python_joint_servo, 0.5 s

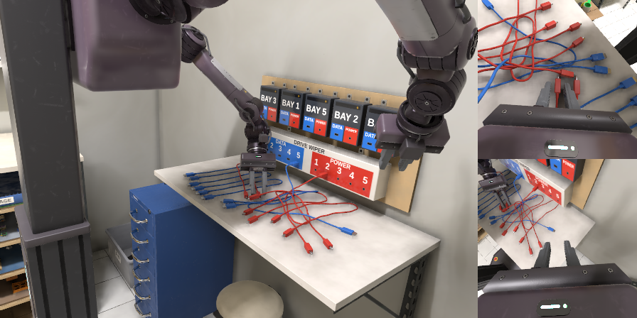R joints 40 100 -61 109 -35 20 63, 453 -394 239, 43 43 -79, 71 -71 0, 27. L joints 73 13 -128 55 -29 45 26, 468 25 16, -34 -54 -77, -84 54 0, 25. Torso joints 861. Base. Camera -198 -737 453, 58 75 -31, 80 -59 5
right.servo_j([0.701, 1.745, -1.066, 1.910, -0.612, 0.351, 1.095])
right.gripper.move(0.027)
left.servo_j([1.276, 0.226, -2.241, 0.958, -0.510, 0.782, 0.454])
left.gripper.move(0.025)
torso.move(0.861)
base.move(0.000, 0.000, 0.000)

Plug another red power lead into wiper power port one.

right.servo_j([0.701, 1.742, -1.064, 1.906, -0.615, 0.352, 1.094])
left.servo_j([1.270, 0.219, -2.242, 0.949, -0.508, 0.784, 0.454])
left.gripper.move(0.003)
